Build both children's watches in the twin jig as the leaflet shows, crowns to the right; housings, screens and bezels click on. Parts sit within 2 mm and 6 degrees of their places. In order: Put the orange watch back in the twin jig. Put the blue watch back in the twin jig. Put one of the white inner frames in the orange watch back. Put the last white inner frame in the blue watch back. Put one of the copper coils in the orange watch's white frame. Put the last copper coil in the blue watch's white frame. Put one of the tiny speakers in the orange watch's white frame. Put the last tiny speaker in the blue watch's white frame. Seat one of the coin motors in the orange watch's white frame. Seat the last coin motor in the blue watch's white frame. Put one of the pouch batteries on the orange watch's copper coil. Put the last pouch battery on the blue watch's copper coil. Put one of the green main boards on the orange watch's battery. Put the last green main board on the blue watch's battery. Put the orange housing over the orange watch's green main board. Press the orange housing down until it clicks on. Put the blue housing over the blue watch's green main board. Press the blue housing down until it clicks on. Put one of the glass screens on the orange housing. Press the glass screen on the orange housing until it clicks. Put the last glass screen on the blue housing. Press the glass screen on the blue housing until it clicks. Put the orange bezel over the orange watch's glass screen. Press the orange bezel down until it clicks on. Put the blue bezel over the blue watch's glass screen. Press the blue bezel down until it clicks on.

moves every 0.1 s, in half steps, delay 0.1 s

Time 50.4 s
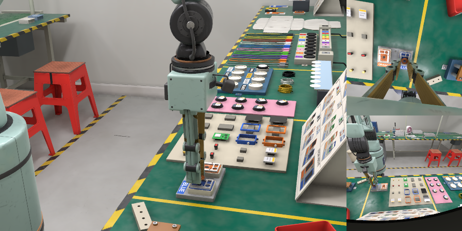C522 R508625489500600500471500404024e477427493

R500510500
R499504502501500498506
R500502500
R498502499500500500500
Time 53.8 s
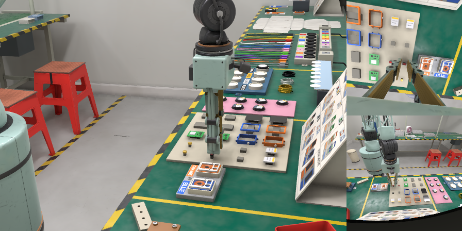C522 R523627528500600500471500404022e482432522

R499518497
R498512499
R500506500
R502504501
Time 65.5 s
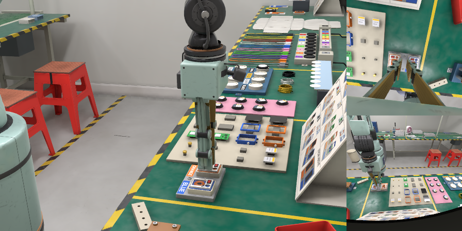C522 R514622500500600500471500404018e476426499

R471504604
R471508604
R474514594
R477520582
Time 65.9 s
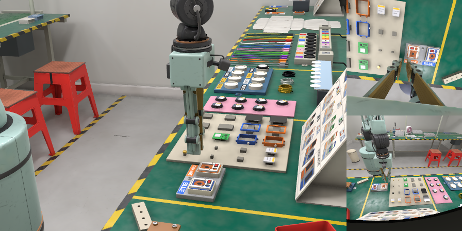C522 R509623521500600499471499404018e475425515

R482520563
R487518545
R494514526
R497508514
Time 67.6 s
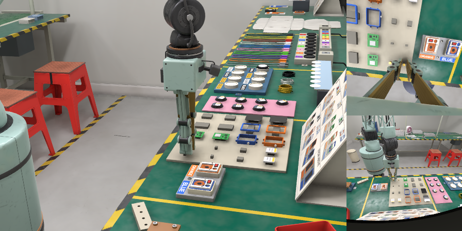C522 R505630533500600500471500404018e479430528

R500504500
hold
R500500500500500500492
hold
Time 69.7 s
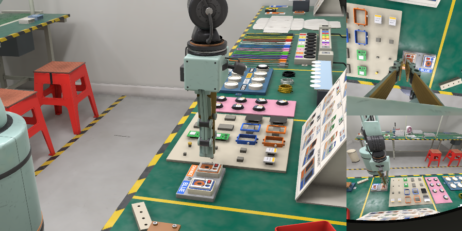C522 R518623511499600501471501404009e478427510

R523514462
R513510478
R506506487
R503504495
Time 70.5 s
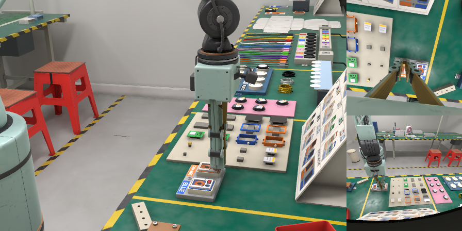C522 R522626504500600500471500404009e482430504

hold
hold
R498504499
R498510499
R500510500
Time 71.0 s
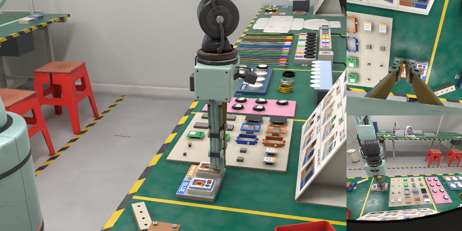C522 R522626504500600500471500404009e482430504

R499506502500498500507
hold
R500500500500500500500
hold
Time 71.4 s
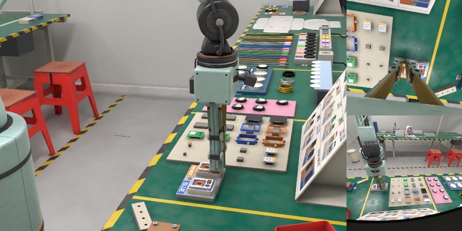C522 R522627504500600500471500404016e483431504

hold
hold
R500494500
R500490500
R501490507
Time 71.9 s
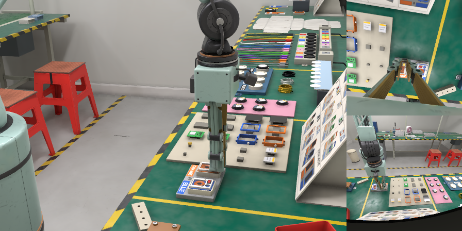C522 R522627504500600500471500404017e483431504

R505496513
hold
hold
hold
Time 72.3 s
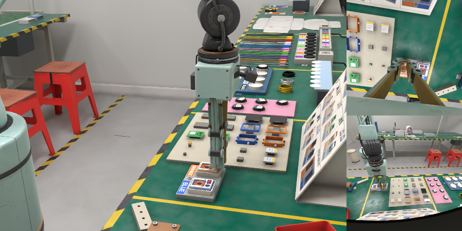C522 R523626505500600500471500404017e482430505

R502500501500500500491
hold
hold
hold
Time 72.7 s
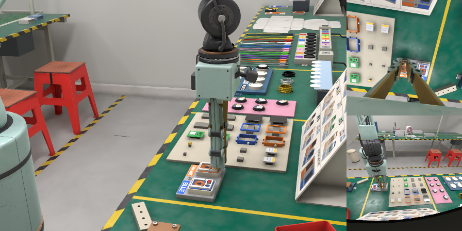C522 R523626505500600500471500404010e482430505

R500502500
R500506500
R500510500
R500514500
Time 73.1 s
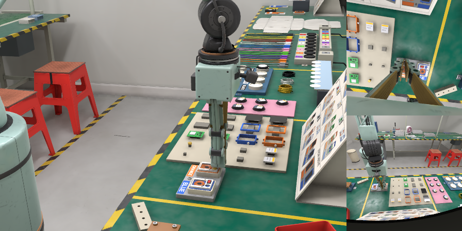C522 R523627505500600500471500404006e482431505

R500514500
R498510499
hold
hold
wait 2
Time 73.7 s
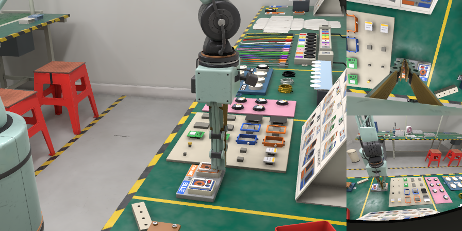C522 R523628505500600500471500404005e484432505

R500496500
R499484502
R495474511
R491474522501500498512
R486480542
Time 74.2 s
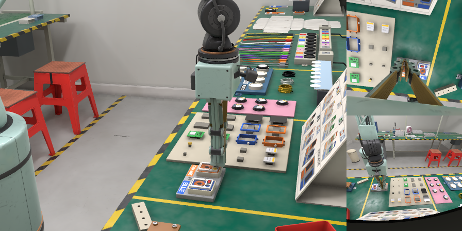C522 R522625506500600500471500404006e481430506

R479488561
R475494579
R472498589
R468504591
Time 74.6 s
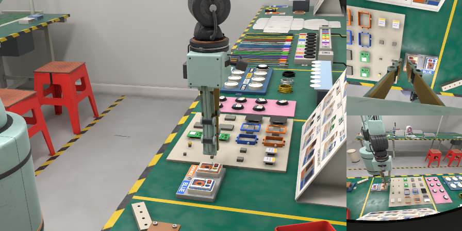C522 R518622518501600500471500404018e477427514

R468510591
R472516584
R475520574
R481520557
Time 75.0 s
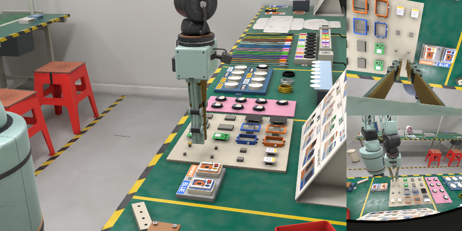C522 R512624537501600499471499404018e475427529

R485516539
R491512522
R496508512
R499504506
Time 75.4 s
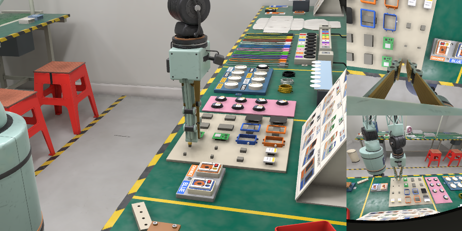C522 R509627546501600499471499404018e476430536

R499500502
hold
hold
hold
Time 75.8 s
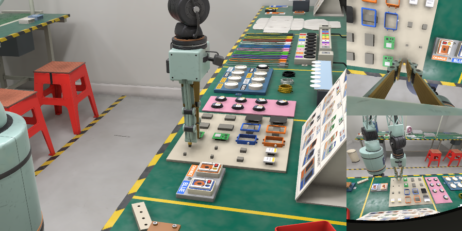C522 R509627547500600500471500404018e476430536

hold
hold
R498510499
R498516499
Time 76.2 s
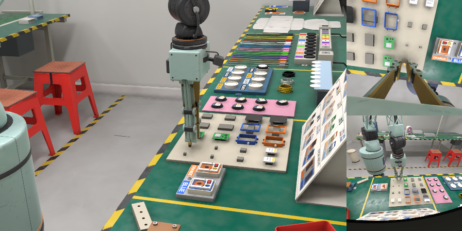C522 R509628547500600500471500404018e476430536

R500518500
R500512500
hold
R500504500
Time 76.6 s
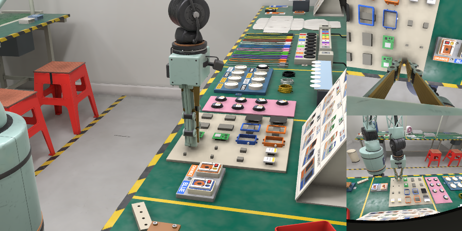C522 R509631547500600500471500404018e479432537

hold
R500502500500500500492
hold
hold
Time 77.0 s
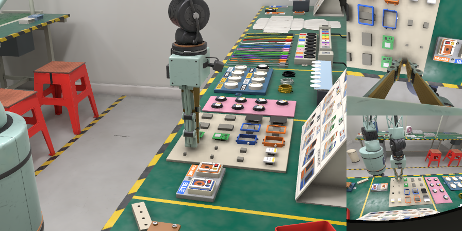C522 R509631547500600500471500404018e479433537

hold
R500500500500500500497
hold
hold
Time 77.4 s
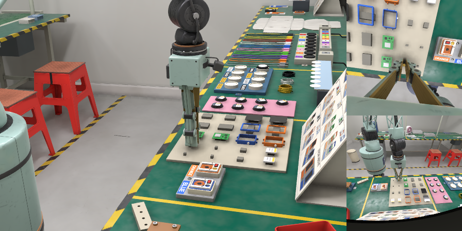C522 R509631547500600500471500404010e479433537

hold
R500488500
R499478497
R501468485
R505466471
R508470448
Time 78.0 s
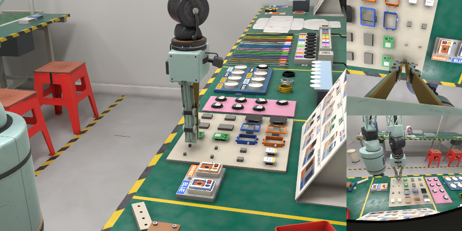C522 R509627546501600500471500404010e476430535

R509480428
R511490405
R513496393
R515502385
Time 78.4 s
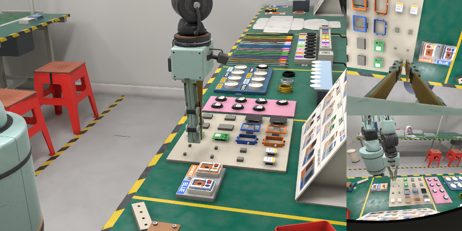C522 R510622531500600501471501404010e474426523

R515502385
R515500385
R514502386
R512506394
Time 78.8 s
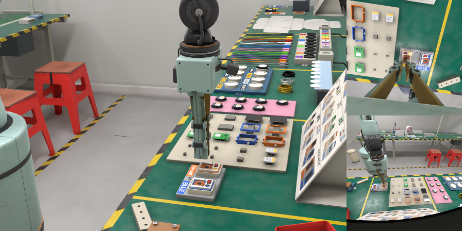C522 R513622508500600502471502404010e476426505

R511508410
R509512431
R507514450
R504512469
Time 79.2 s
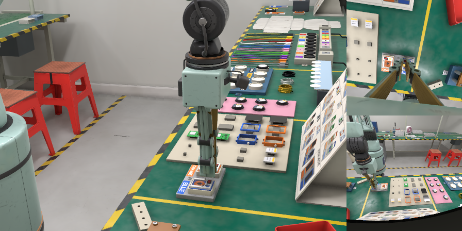C522 R516624489500600502471502404010e478428491

R502508483
hold
hold
R500500500
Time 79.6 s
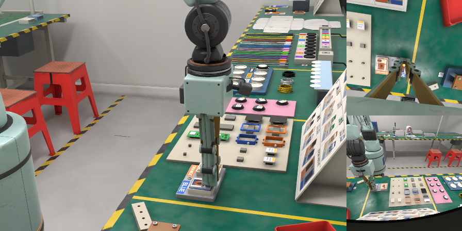C522 R516626484500600501471501404010e479429489

hold
hold
hold
hold
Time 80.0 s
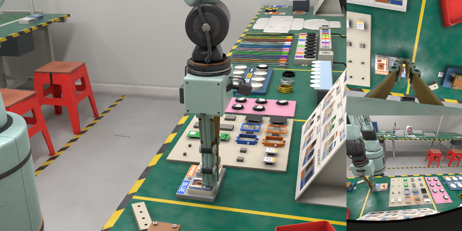C522 R516626484500600500471500404010e479429489

R500504500
R500510500
R500510500
R500506500500500500507
hold
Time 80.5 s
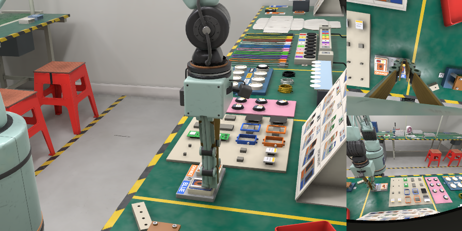C522 R516627484500600500471500404010e481430489

hold
hold
hold
hold
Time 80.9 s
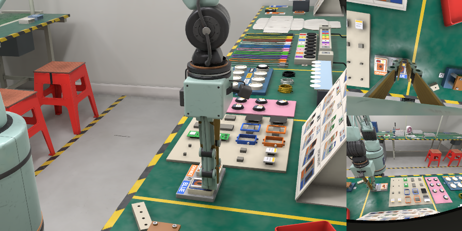C522 R516627484500600500471500404017e481430489

hold
R500494500
R502488501
R503490508
R505498513
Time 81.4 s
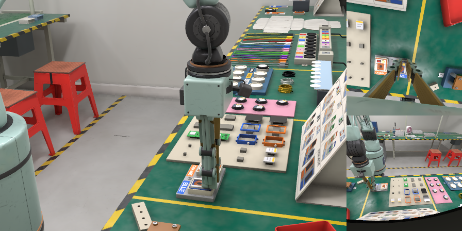C522 R516626484500600500471500404017e480429489

hold
hold
hold
R500500500500500500491
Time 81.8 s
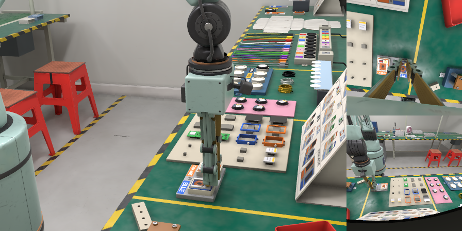C522 R517626486500600500471500404017e480429491

hold
hold
hold
hold
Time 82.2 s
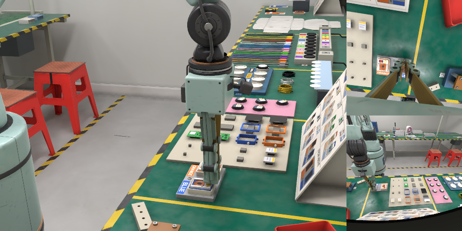C522 R517626486500600500471500404006e480429491

R500506500
R500512500
R500514500
R500512500
R500510500
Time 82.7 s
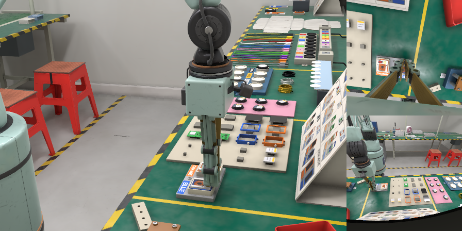C522 R517628486500600500471500404005e481430490

hold
hold
hold
hold
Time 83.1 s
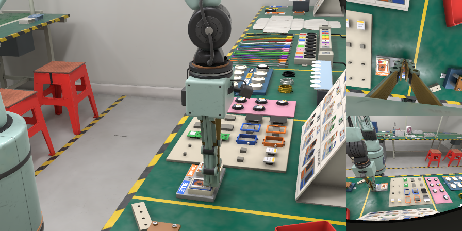C522 R517628486500600500471500404005e481431490

R500496500
R501484503
R509474509
R520474519500500500528
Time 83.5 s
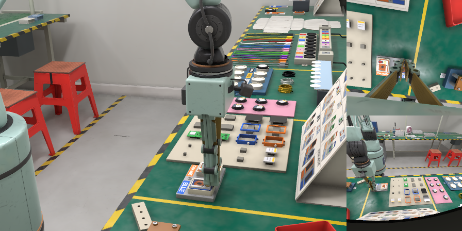C522 R517627486500600500471500404006e480430491

R539480535
R555486547
R570494561
R579500570
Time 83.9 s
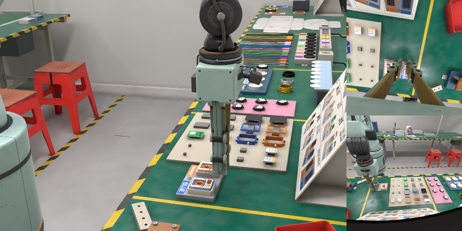C522 R524622492500600500471500404024e479428496

R584504575
R585508573
R576514567
R567520560504502497500
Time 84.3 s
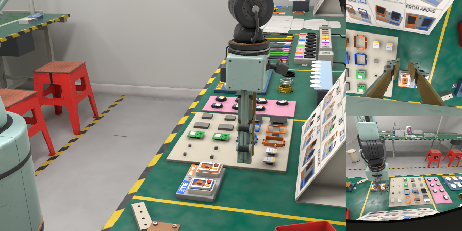C522 R541622507499600499471498404034e486434507

R549520544
R538520532
R520514519
R511508510
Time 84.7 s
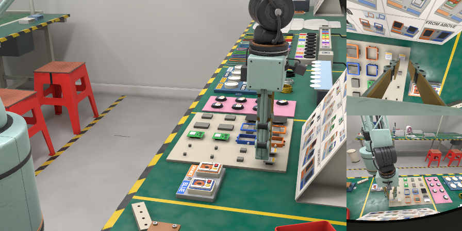C522 R552626517498600499470499405034e493441513

R505502503
hold
hold
hold
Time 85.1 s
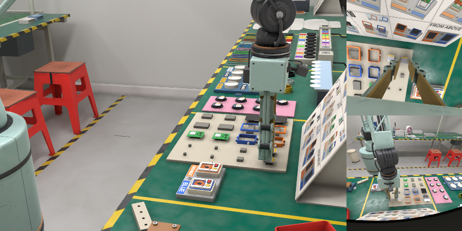C522 R554627519499600500470500405034e494442514

hold
R500510500
R500516500
R500518500
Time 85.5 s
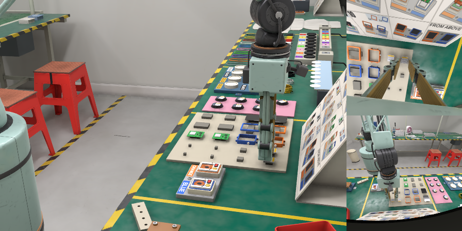C522 R554628519500600500470500405034e494442513

R499512502
R500508500
R500504500
hold
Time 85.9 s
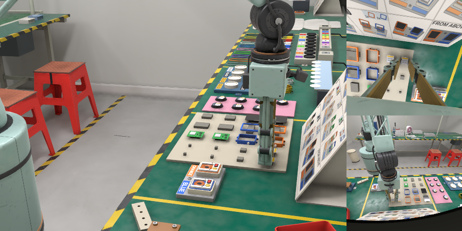C522 R554631519500600500470500405034e496444514

R500500500500498500490
hold
hold
hold
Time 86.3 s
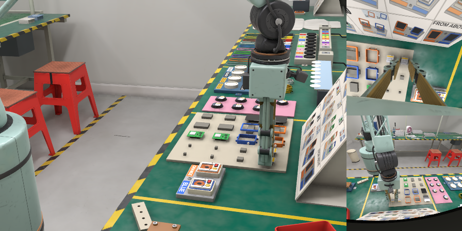C522 R554631519500600500471500404033e496444514

hold
hold
R500500500500500500497
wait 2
R500490500
R498478499
R489468499
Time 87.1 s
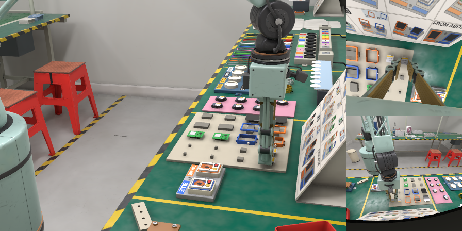C522 R554631519500600500471500404025e495444513

R478466496
R458468490
R441476484
R425490481
